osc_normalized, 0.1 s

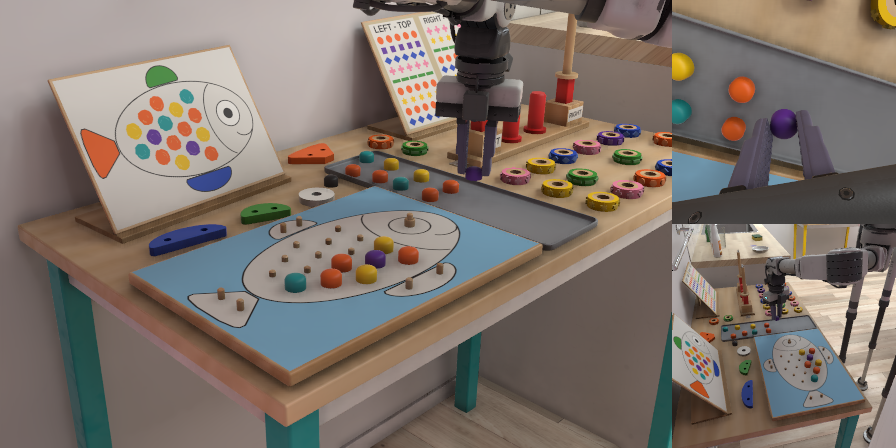R 562 -209 827, 0 -1 -100, -99 -17 0, 23. Base. Camera 254 837 1200, 41 -82 -40, -89 -45 -1

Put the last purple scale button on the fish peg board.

[0.034, 0.141, 0.036, 0.000, 0.000, 0.000, 1.00, 0.000, 0.000, 0.000]
